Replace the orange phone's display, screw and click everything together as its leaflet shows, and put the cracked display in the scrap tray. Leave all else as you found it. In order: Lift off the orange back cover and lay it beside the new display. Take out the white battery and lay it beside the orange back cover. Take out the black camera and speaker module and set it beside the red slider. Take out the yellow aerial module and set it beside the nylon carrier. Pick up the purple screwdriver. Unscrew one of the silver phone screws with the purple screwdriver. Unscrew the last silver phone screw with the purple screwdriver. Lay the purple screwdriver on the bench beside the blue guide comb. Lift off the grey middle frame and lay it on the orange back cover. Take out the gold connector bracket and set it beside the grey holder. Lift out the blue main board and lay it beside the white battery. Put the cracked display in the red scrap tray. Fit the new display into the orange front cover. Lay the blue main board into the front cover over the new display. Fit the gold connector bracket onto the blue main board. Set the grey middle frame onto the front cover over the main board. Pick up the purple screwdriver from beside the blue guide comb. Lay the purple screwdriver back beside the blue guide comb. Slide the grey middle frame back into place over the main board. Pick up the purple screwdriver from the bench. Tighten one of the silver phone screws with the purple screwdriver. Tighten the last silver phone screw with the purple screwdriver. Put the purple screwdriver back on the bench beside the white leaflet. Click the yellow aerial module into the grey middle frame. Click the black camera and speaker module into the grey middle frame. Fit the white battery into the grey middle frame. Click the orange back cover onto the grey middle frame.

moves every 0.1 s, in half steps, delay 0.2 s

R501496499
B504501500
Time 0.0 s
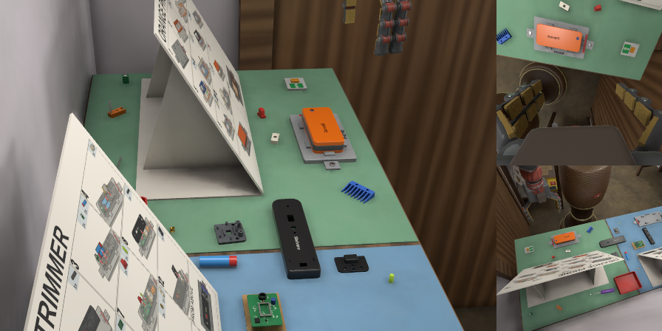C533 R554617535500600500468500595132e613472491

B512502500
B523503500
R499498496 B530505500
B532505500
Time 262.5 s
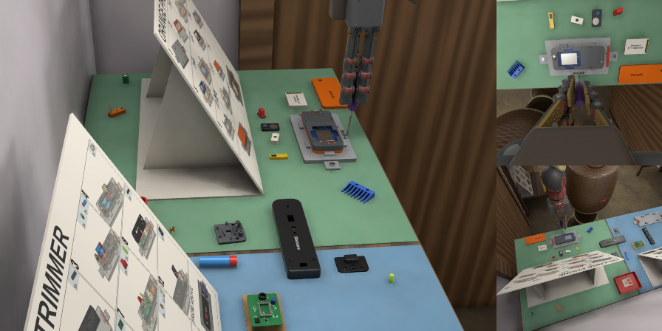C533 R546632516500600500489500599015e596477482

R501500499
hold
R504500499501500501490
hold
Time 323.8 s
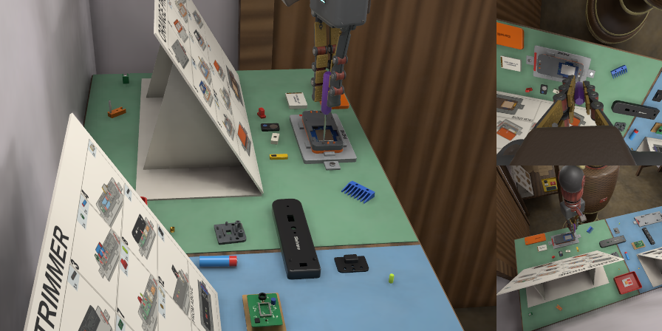C533 R536626502500600499536500407014e594475473

hold
hold
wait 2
R503498500501494501500
R501498501501486501500
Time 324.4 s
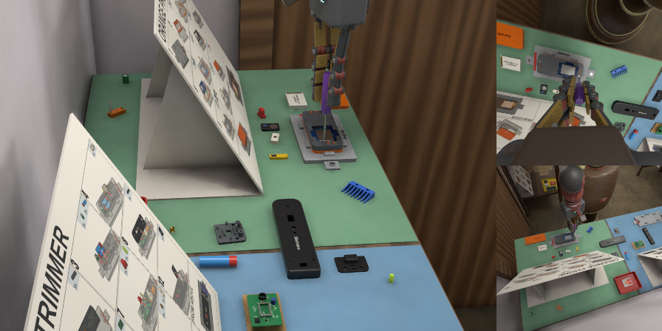C533 R535626502500600499537499407014e594475473

R501498501501482501500
R500498500501484501500
hold
R501498499
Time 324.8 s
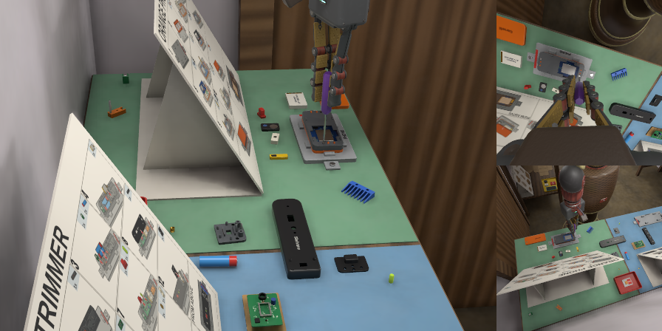C533 R536626502500600500545500411014e594475473

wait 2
R504498499
R504496499
R504488499
R503478494500496500508
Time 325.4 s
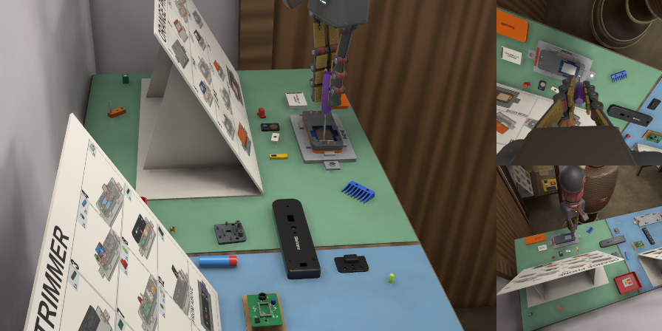C533 R536626502500600500547500412014e595475473

R499464470500482500500
R493458440500466500500
R486466413500452500500
R485484395499444499500
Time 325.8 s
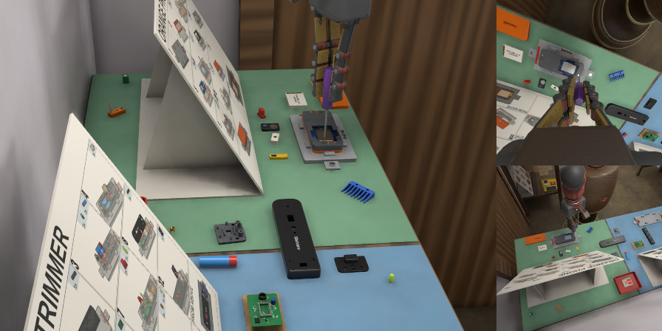C533 R535622499499600500554501416014e598471469

R485494389499440499500
R485496389497438500500
R485496389497438500500
R481496391497438500500
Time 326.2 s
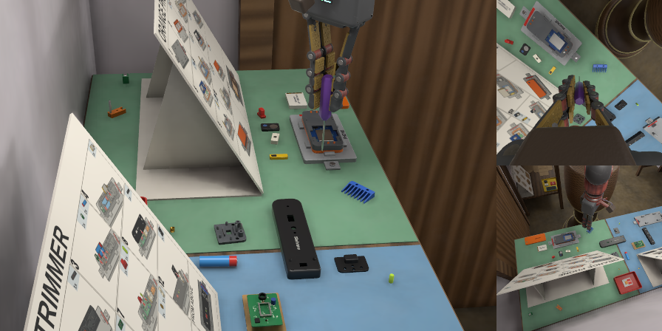C533 R532618480500600501579501438015e598470461

R465496398497438500500
R447496410497442500500
R422496433497460500500
R403496454499480501500
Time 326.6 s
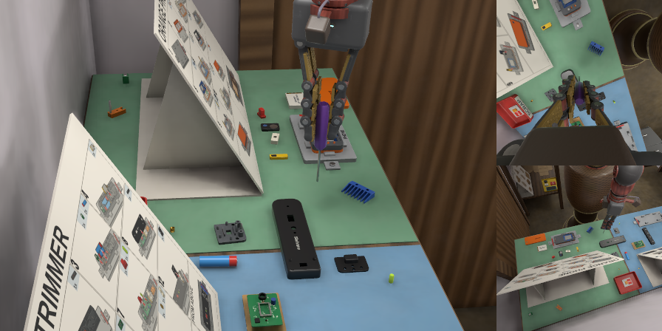C533 R525618456500600501598500483015e594471451

R392498474499490501500
R390498484499492501500
R390496489499492501500
R391496488500492503500
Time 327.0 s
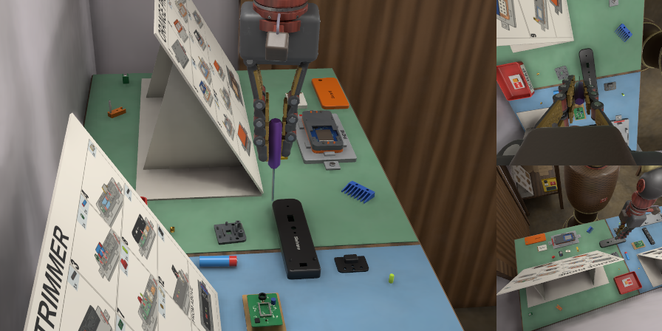C533 R506618447500600501600500498015e580478448

R390498487500494503500
R390496487500494503500
R390496489500492503500
R393496492500492503500
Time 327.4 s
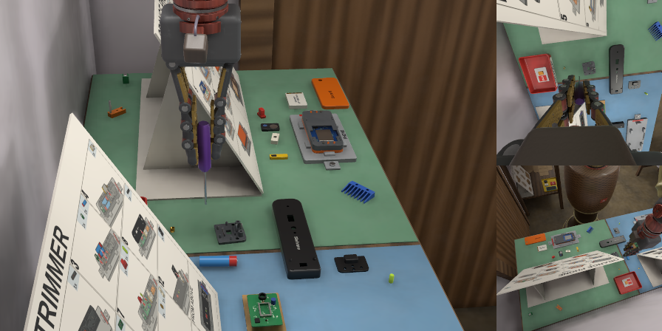C533 R483618445501600500600499503015e566489446

R399498508500492503500
R409498529500494503500
R435498554
R461498569
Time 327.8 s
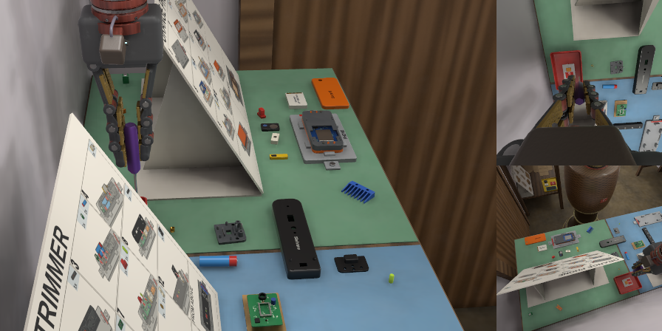C533 R461618445501600501600499509015e554502447

R482498576500502503500
R493496576
R497498578
R496498576500502500500
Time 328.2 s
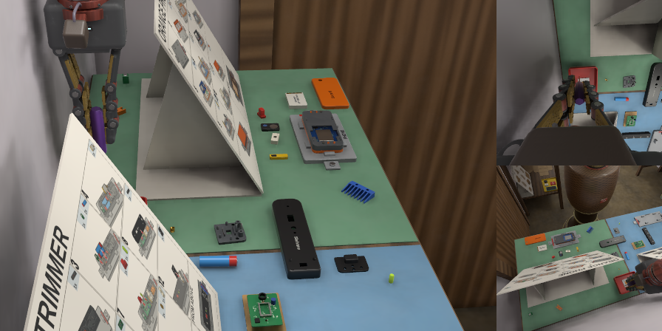C533 R453618457500600500600500509015e550506452

R494500578
R494498578
R497500578
R499500576501502501500
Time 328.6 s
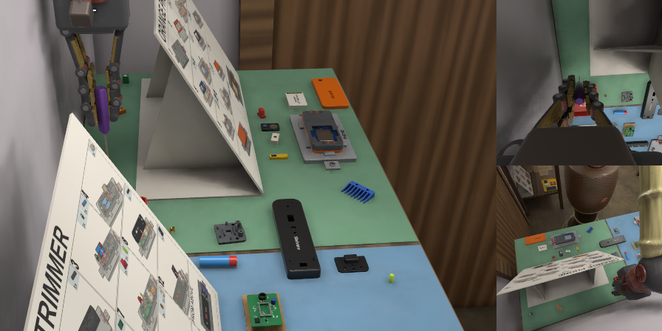C533 R451618475500600499600500508015e549510463

R497510572
R497524564
R499548540
R501562516
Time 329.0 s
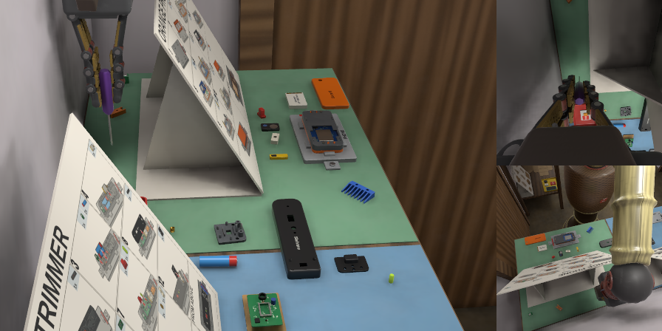C533 R450620491500600500600500507015e547515470

R503550497
R503526489
R506506475
R508504459
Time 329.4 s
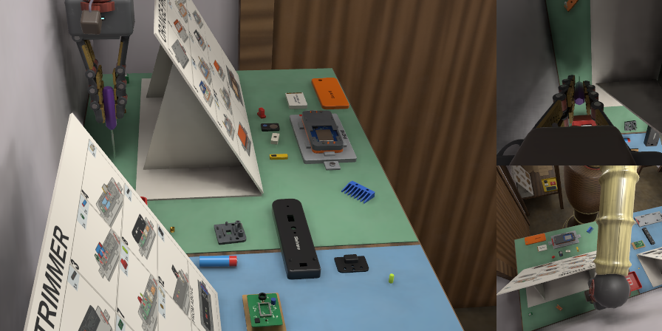C533 R450632494500600500600500507015e545521471

R508512451
R505522448
R507532452
R506540458499502499500
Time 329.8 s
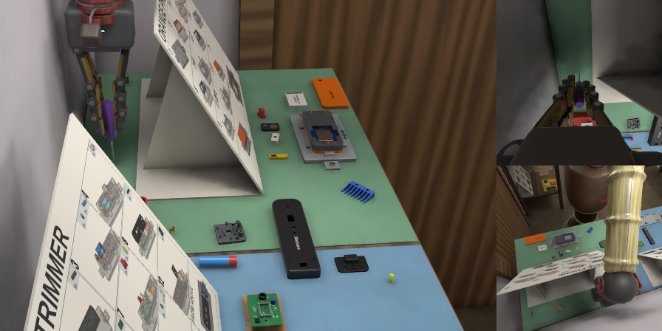C533 R450633486499600501600501507015e545520467

R508544465
R505536470500500500500
R508536476
R506538480
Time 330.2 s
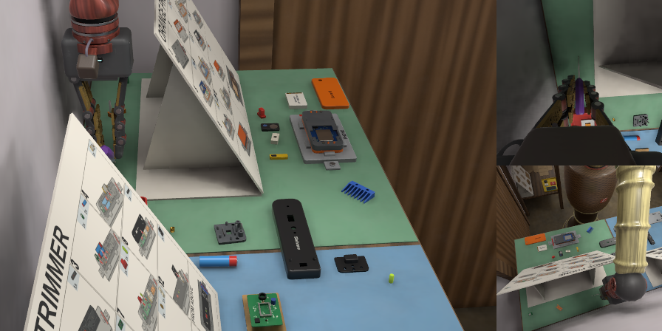C533 R451641478500600500600500506015e543523463

R505532485
R503522489499500499516
R503510494
hold
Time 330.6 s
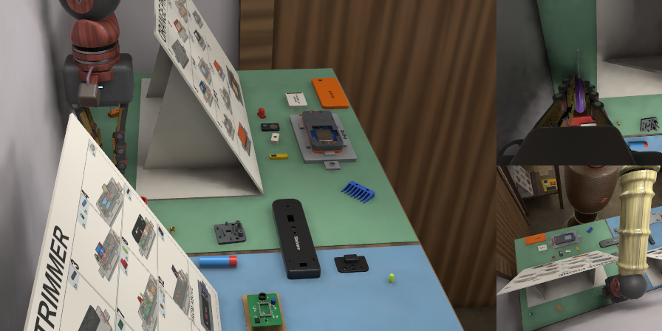C533 R451648475501600501600499507015e542527462

hold
hold
hold
hold
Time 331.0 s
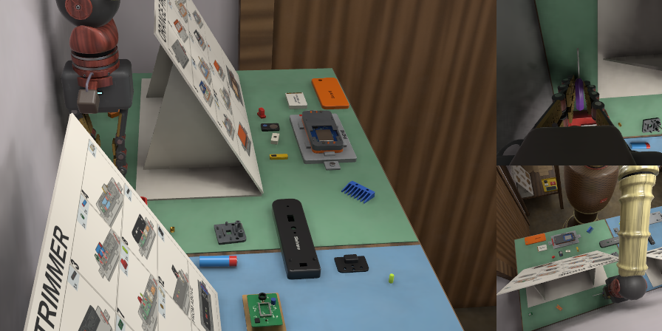C533 R451650474501600501600499507019e542528462

hold
hold
hold
R501468499
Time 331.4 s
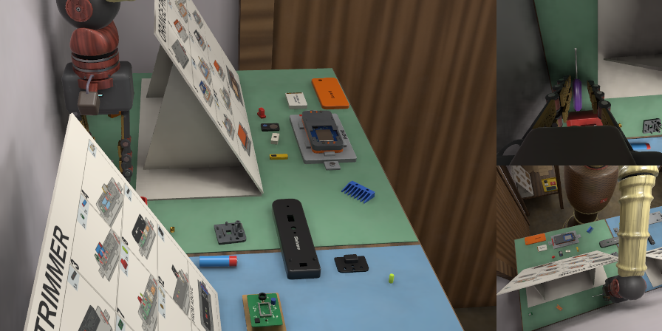C533 R451650474501600500600499507031e542528462

R503440494
R505426468500498503500
R514442434499496501500
R516462404500492500500
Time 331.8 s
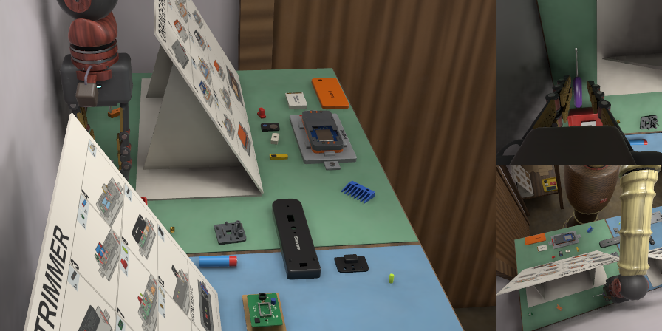C533 R451642474501600500600499507031e544521460

R518480391500488500500
R528492387500478500500
R542492396500466500500
R571492424500452500500
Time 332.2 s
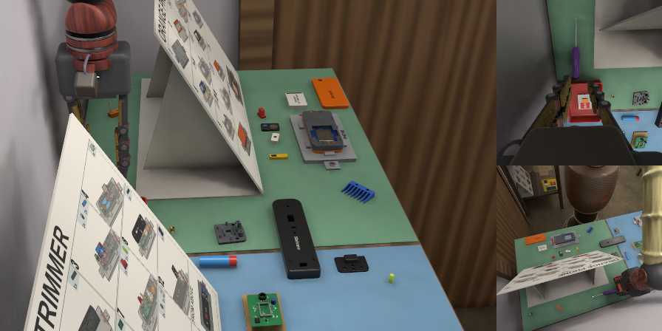C533 R454636454500600500599500514031e547514450

R597492457500442500500
R616494491499438499500
R619494508499440499500
R619498516499442499500
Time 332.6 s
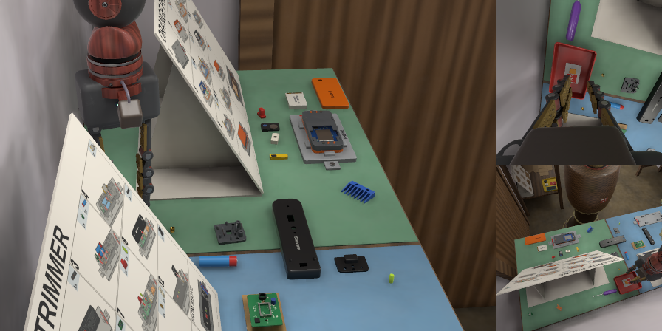C533 R469636441499600501588500547031e556502444

R616498516499444499500
R616498516500444497500
R616498519500444497500
R617498523500442497500
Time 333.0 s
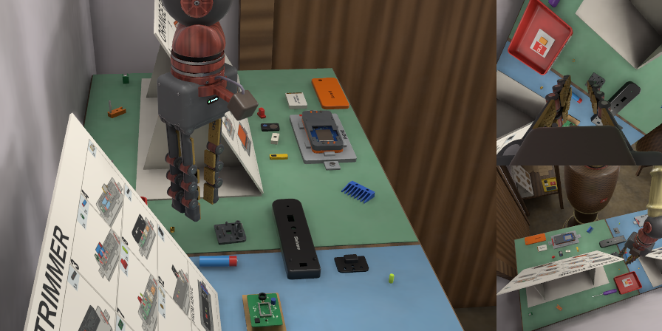C533 R489636443498600500566501575031e566493445

R611498532501442499484
R591498557501446499500
R565500582500456497500
R529502605500468497500
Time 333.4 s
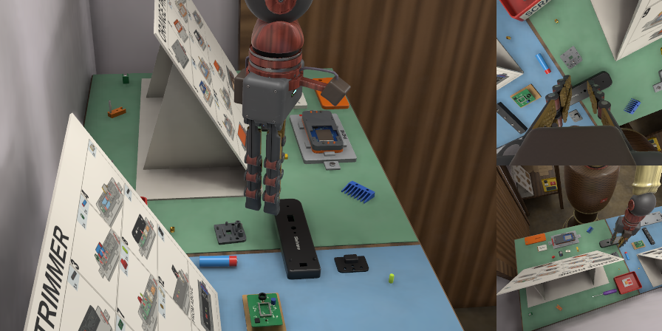C533 R515636449498600500526500597031e580482449

R504502613501476499500
R488502617501482499500
R487502616501484499500
R484500616503484500500
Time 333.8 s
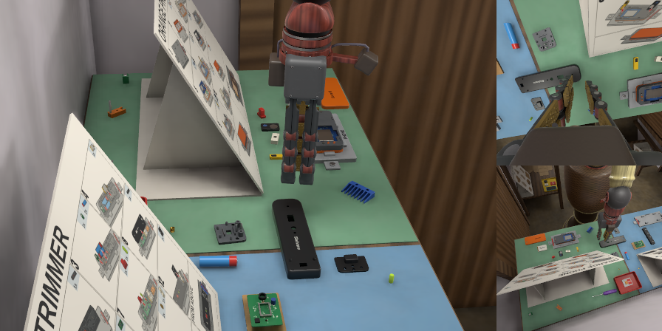C533 R520637470499600499504501600016e580483461

R485504611503484500500
R487522590501488501500
R492540563501492501500
R497536531503496500500
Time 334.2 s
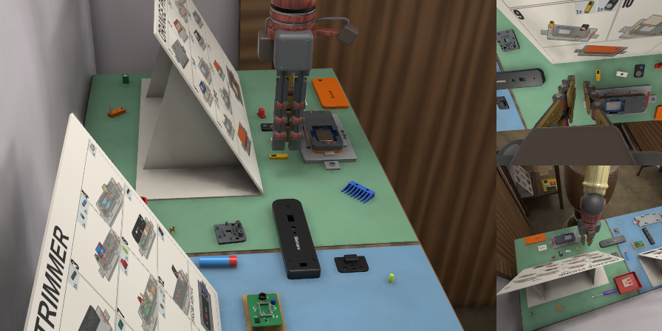C533 R517638493500600499493501600015e578487473

R498518510
R500504500
R501500499501500501500
hold
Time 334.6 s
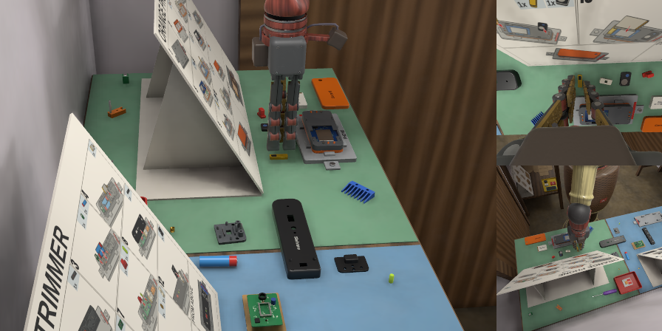C533 R516645499500600499490501599015e575491476

hold
hold
R503508500500504500500
R501520501500508500500
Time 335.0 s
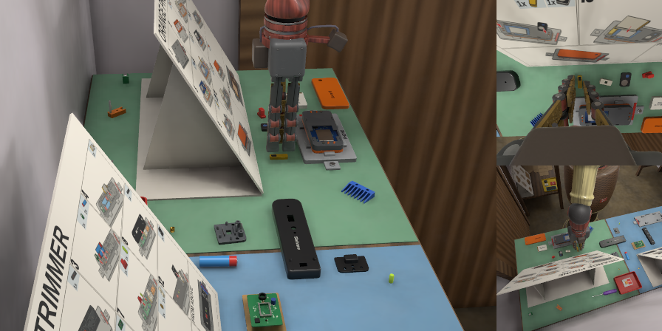C533 R516645499500600500490500599015e575491476

R501524501
R500518500
R503510500
R504506499
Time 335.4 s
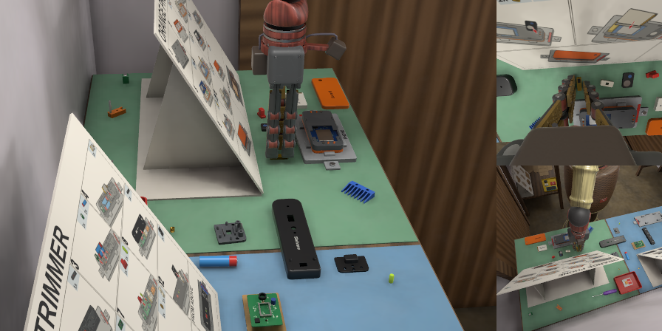C533 R516649499500600500493500600015e572494477

hold
hold
hold
R501498499500500500484
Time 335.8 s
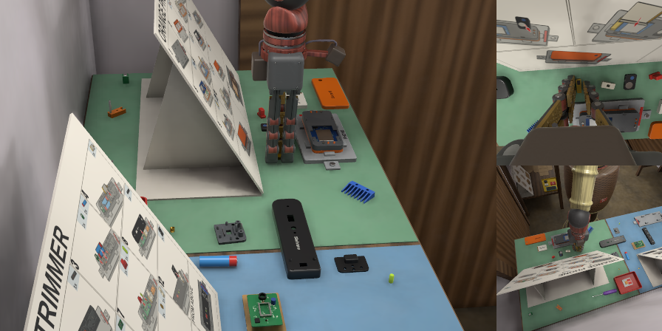C533 R516651499500600500493500600015e572495477

hold
hold
hold
hold
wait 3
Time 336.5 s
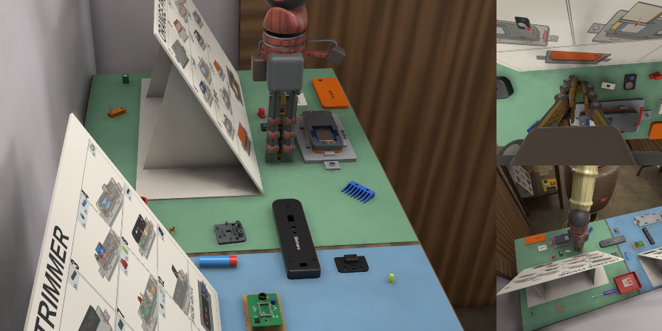C533 R516651499500600500493500600009e572495477

hold
hold
hold
hold
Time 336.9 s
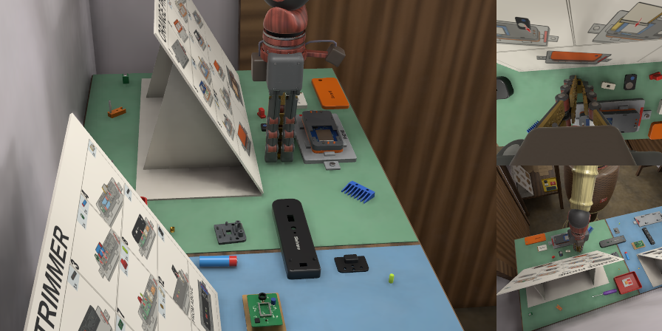C533 R516651499500600500493500600009e572495477

R501462499
R507430499
R528422503
R558448505
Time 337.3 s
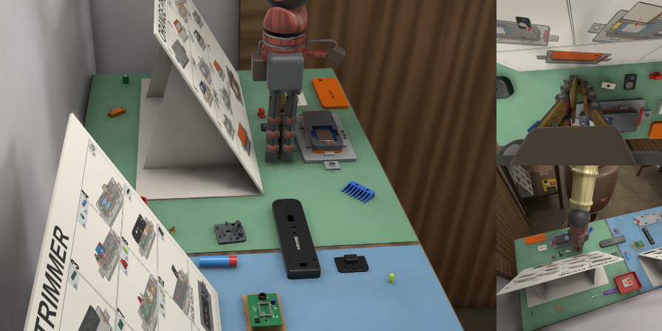C533 R516647499499600500493500600008e575491476

R578474509499498499500
R583492511500496497500
R572514508
R552526505501498499500
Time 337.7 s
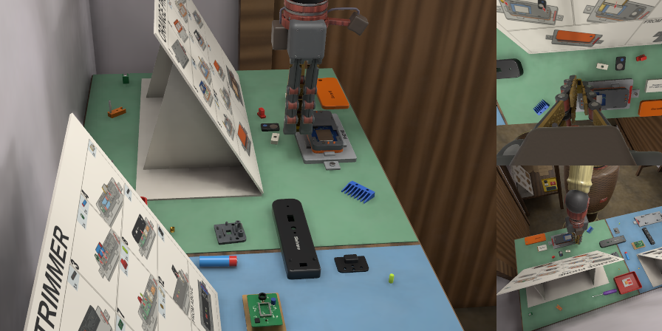C533 R527638500499600500492500600008e585483476

R530526502
R511512500
R503502500
hold
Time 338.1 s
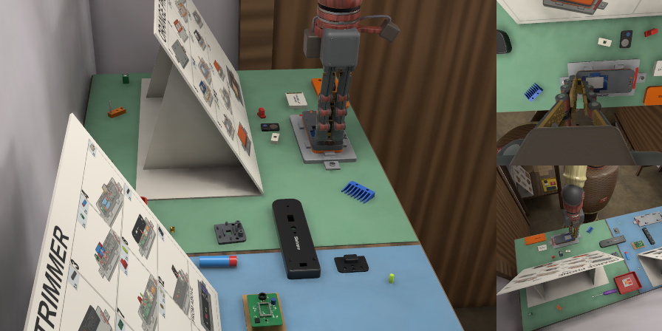C533 R536642502500600500491500600008e586484477

hold
hold
R501498499
R503502500
R503504500
